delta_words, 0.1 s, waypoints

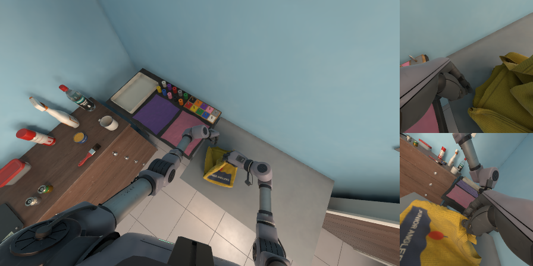R 163 816 135, -28 95 15, -76 -31 57, 0, tips 16 47 121, 22 61 126, 5 59 126, -11 53 122, -29 53 110. L 106 894 272, 12 92 -37, -67 -20 -71, 0, tips 10 -50 121, 20 -42 123, 5 -44 72, -11 -41 64, -27 -38 57. Base. Camera 991, 0 93 36, 100 0 0

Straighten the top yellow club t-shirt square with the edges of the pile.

R left 1 away 1 tipaway 0t504527484i498475489m500487494r500499500l500501500 L left 2 up 7 near 1 tipaway 1 cw 1t504508503i501491503m500501501r500501501l500500501 B500500500
